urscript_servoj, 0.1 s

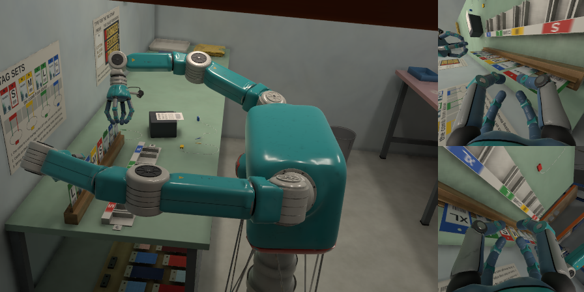R joints 103 54 -96 49 -34 90 107, 587 -258 172, -14 53 -84, 10 85 52, 29, tips 0 -22 123, 22 0 123, 0 21 123, -21 0 123. L joints 95 31 -80 36 -31 74 151, 640 55 152, -4 -79 -61, -72 44 -53, 30, tips 0 22 123, 21 0 123, 0 -21 123, -21 0 123. Torso joints 309. Base. Camera 224 1045 788, 0 -89 -46, -100 -4 8
servoj([1.7990, 0.9440, -1.6803, 0.8605, -0.5979, 1.5632, 1.8664]) # right
rq_move(196) # right
set_thumb([0.000, -0.022, 0.123]) # right
set_index([0.022, 0.000, 0.123]) # right
set_middle([0.000, 0.021, 0.123]) # right
set_ring([-0.021, 0.000, 0.123]) # right
servoj([1.6652, 0.5473, -1.3967, 0.6233, -0.5480, 1.2829, 2.6268]) # left
rq_move(195) # left
set_thumb([0.000, 0.022, 0.123]) # left
set_index([0.021, 0.000, 0.123]) # left
set_middle([0.000, -0.021, 0.123]) # left
set_ring([-0.021, 0.000, 0.123]) # left
set_torso([0.309])
set_base([0.000, 0.000, 0.0000])

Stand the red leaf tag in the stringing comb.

servoj([1.7761, 0.8839, -1.6799, 0.7437, -0.5468, 1.5818, 1.9782]) # right
rq_move(195) # right
set_thumb([0.000, -0.022, 0.124]) # right
set_middle([0.000, 0.022, 0.123]) # right
set_ring([-0.022, 0.000, 0.123]) # right
servoj([1.6657, 0.5464, -1.3967, 0.6216, -0.5483, 1.2844, 2.6254]) # left
rq_move(194) # left
set_index([0.022, 0.000, 0.123]) # left
set_middle([0.000, -0.022, 0.123]) # left
set_ring([-0.022, 0.000, 0.123]) # left
set_base([0.000, 0.000, 0.0006])
